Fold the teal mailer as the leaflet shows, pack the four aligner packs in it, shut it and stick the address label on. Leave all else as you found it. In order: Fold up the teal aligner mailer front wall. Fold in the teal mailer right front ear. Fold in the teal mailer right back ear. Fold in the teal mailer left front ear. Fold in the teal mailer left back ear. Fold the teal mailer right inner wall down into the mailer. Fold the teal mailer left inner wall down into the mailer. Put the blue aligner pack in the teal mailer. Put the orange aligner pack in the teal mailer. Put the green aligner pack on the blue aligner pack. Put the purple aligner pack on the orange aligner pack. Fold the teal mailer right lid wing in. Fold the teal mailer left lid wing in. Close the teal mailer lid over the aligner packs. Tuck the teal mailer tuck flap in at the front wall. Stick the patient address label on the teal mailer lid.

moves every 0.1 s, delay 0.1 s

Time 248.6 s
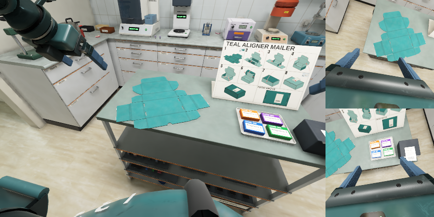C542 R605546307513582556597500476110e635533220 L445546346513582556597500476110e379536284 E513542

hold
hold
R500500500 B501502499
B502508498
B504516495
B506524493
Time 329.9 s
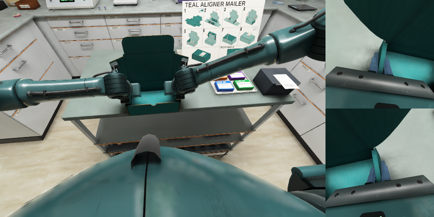C551 R516607358494579561600500509010e583527312 L466608353495579561600500509010e400552293 E495552

R501500518501502500500 L498501517
L499501506
hold
hold
B500499500
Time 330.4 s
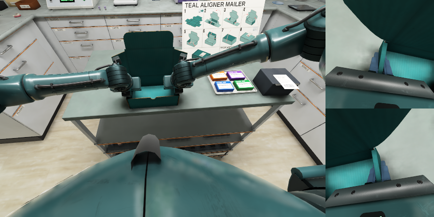C551 R516608365495579561600501507009e581528312 L465609361495579561600500508009e402552295 E495552

R501500502 L499501500500500500507 B504495500
B510487500
B516479500
R503501503 B520474500
B520473500
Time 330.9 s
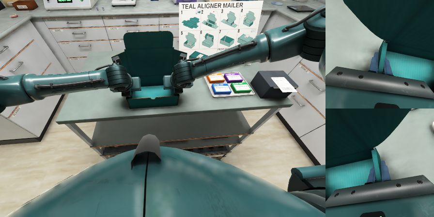C551 R516608365495579561600501508009e580528311 L465609361495579561600500508009e401552293 E495552

B517478500
B512485500
hold
hold
hold
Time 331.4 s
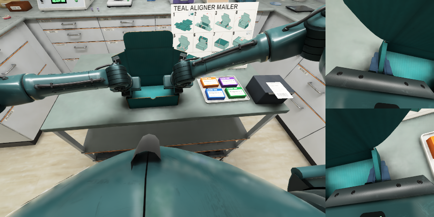C551 R516608365495579561600501508009e581528312 L465609361495579561600500508009e402552294 E495552

hold
hold
hold
R500502500500500500500 L500502500
R500504500500500500517 L500504500500500500517
R500504500 L500504500
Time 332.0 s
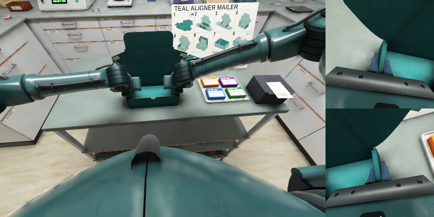C551 R516608365495579561600501508009e581528312 L465609361495579561600500508009e402552295 E495552

R500504500
hold
R500500498 L500499498
R502480486500500500500 L502480485500500500500
R504459474498499499505e515471489 L502459473498502500500
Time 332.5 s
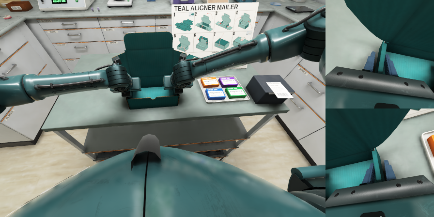C551 R516607364495580560600501508026e581528312 L465608359495580560600500508026e402552294 E495552

R511453471495492496500e522464483 L497452470495509502500
R518460474490484493506 L488456475492516504500
R524475483487478491500 L482468486489523505500
R526487490486475490507 L478479494487527506500
R528493493486473489500 L475484498487529506500
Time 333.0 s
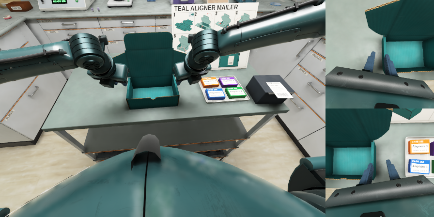C551 R525588351491589545594493533042e594514303 L460587348505587549598505481026e391540288 E495552

R529494494486472489506 L474485499487529506500
R531495496487472490500 L475486501488529506500
R532498499488471492506 L478486504489530506500
R533503503491470494500 L482488510491531506500e507491507
R532506506493469495505 L487491516493532505500e513492513
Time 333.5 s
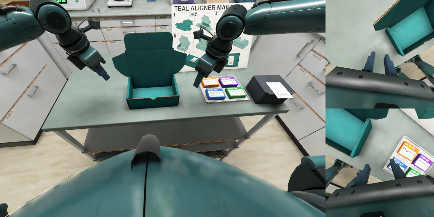C551 R541586349490598517563492578057e605515296 L447580349514596522572505431026e387535283 E495552

R533508508495468497500 L491494522495532503500
R533510509496467498506e509512496 L494495526496532502500
R534510510496468499500e506510498 L496495529497532502500
R532509509496470499500e504509499 L496495528498530501500
R520506506498481499500 L497498517499519501500
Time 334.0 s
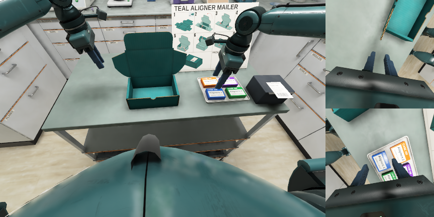C551 R560590353489599502508499600068e610521294 L443576362518598504521500402026e398533293 E495552

R506502502 L499499506
hold
hold
R500500500500500500500
hold
R500500500 L499500499
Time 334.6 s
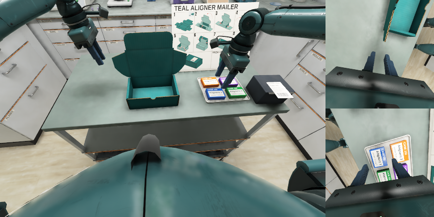C551 R563591354489599500497500600068e610523294 L442575365517599501510500400026e403532296 E495552

L499499499
hold
hold
hold
R498522498
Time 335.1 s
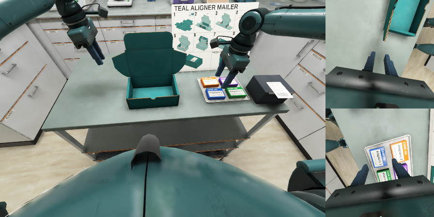C551 R563591354489599500497500600068e610523294 L442575364517599501510500400026e403532296 E495552

R497542496
R498541496
R499528498500501500497e497507504
R500516499e498502502 L500500499
R500505501500500500497e499501501
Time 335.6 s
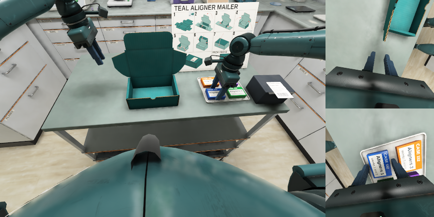C551 R562608353490599500498500600065e610528296 L442575364517599501510500400026e403532296 E495552

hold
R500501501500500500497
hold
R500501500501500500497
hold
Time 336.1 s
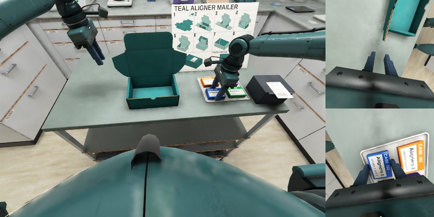C551 R562609353490599499498500600056e609529297 L442575364517599501510500400026e403532296 E495552

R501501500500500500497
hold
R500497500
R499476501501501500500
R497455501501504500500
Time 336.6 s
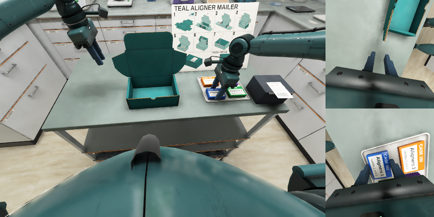C551 R562607353490599499498500600055e609529296 L442575364517599501510500400026e402532296 E495552

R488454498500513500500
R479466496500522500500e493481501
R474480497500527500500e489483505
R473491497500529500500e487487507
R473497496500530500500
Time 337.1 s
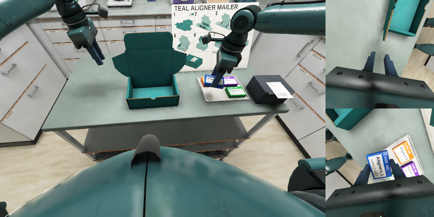C551 R553589352490599504532500595055e608520295 L442575364517599501510500400026e403532296 E495552

R473498496500530500500
R472498496500529500500
R472498497500529500500
R470498497500530500500e476488511
R467498497500530500500e472487511
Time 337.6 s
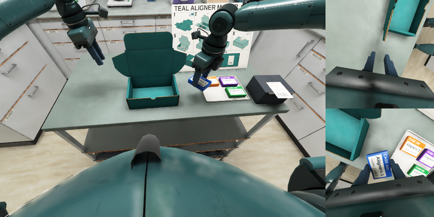C551 R537588350494599508577500564055e599515300 L442575364517599501510500400026e402532296 E495552

R461499497500529500500e466489513
R455500498500529500500e459490514
R449501500500525500500
R445502500500520500500
R442504500500513500500
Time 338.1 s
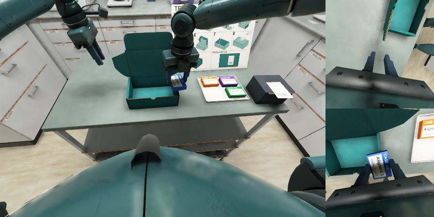C551 R513587350499599510598500518055e578509308 L442575364517599501510500400026e402532296 E495552

R443505501501506501500e447506508
R442505501501502501500e445509505
R447504501e450512502
R467503500
L500500500
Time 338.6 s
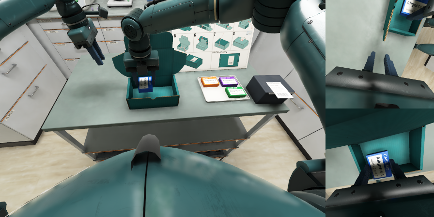C551 R483590350499599510600500509055e550514312 L442575364517599501510500400026e403532296 E495552

R500500500
hold
R500502502
R500515509
R500528515500501500500
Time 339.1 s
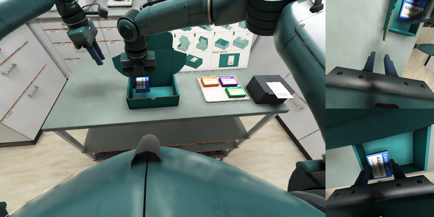C551 R482591351499599511600500509055e547515312 L442575364517599501510500400026e403532296 E495552

R499531513
R499527507
R500524502
R500521501500500500509e495511501
R500514500e496505500
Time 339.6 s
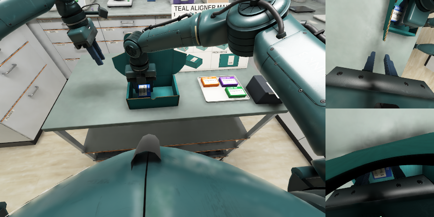C551 R482606356499599510600500508055e544526314 L442575364517599501510500400026e402532296 E495552

hold
hold
R500500500
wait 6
R500499499
R499499498
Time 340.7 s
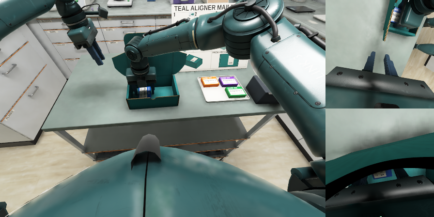C551 R482609356499599510600500508064e543527314 L442575364517599501510500400026e402532296 E495552

hold
hold
hold
R501474496
R505450492
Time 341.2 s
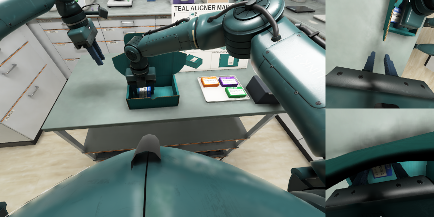C551 R482608355499599510600500508064e543527314 L442575364517599501510500400026e402532296 E495552

R521451489e528463495
R538467488500500500503e540467494
R552482492e550477494
R560492497499498500500e555487493
R563496499499491500500e558494491
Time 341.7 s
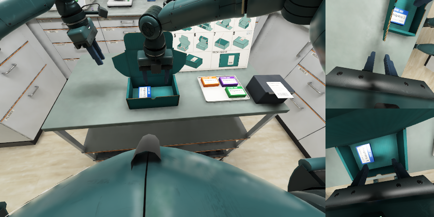C551 R500588350499599511600500508067e560511311 L442575364517598501510500400026e403532296 E495552

R562498500499483499500e559499487
R560499501500476499500e555504485
R558499502500471500500e552508482
R554499505499469500500e545511482
R549500510499469500500e536513484
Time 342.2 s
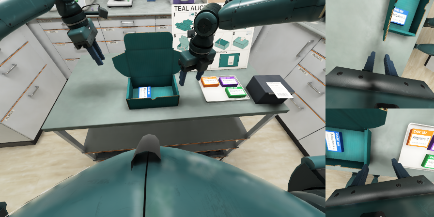C551 R532587350494599510588500547067e591511304 L442575364517599501510500400026e402532296 E495552

R542502515500468500500
R535503518500468499500
R528504522500468499500
R521505525500468500500
R516506526500468500500e491511510
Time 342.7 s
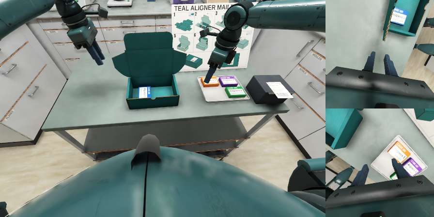C551 R552588359491599505547500588067e604519299 L442575364517599501510500400026e402532296 E495552

R514506527500469500500e486509512
R514506528500468500500e484512513
R513506526501470500500e484513513
R508504516501481500500
hold
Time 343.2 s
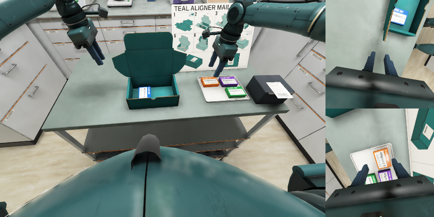C551 R560592373489599499493500600067e597526305 L442575364517599501510500400026e402532296 E495552

R500500500
hold
R500504500
R501521501
R501539502500501500500
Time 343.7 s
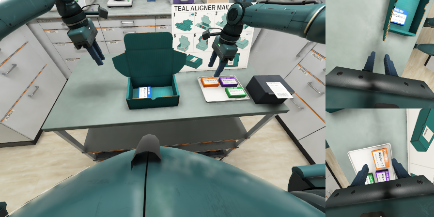C551 R560593373489599499491500600067e596527306 L442575364517599501510500400026e402532296 E495552

R501540502
R500530501500500500497e495510503
R500516500e497503501
R500505500e499502501
R500501500500500500497
